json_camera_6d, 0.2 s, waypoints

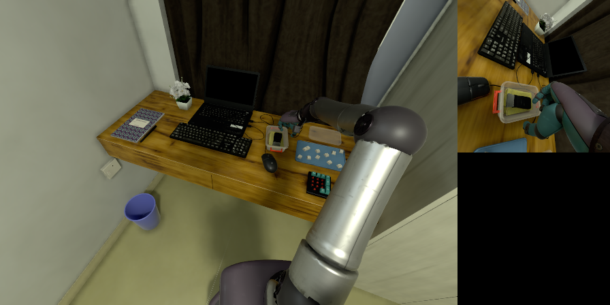R 275 -97 883, 18 53 83, -70 -52 49, 27, tips 15 18 124, 15 77 125, 6 43 75, -10 40 66, -22 39 59. Base. Camera 694, 0 -68 -74
{"arm": {"position": [0.275, -0.097, 0.883], "rotation": [-0.691, 0.670, -0.272, -0.699, -0.524, 0.487], "gripper": 0.027, "thumb": [0.015, 0.018, 0.124], "index": [0.015, 0.077, 0.125], "middle": [0.006, 0.043, 0.075], "ring": [-0.010, 0.040, 0.066], "little": [-0.022, 0.039, 0.059]}, "base": [0.000, 0.000, 0.000]}

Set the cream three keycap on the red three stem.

{"arm": {"position": [0.297, -0.071, 0.882], "rotation": [-0.936, 0.344, -0.069, -0.305, -0.701, 0.644], "gripper": 0.015, "thumb": [0.015, 0.026, 0.124], "index": [0.015, 0.069, 0.125], "middle": [0.006, 0.043, 0.075], "ring": [-0.010, 0.040, 0.066], "little": [-0.021, 0.039, 0.060]}, "base": [0.000, 0.000, 0.000]}
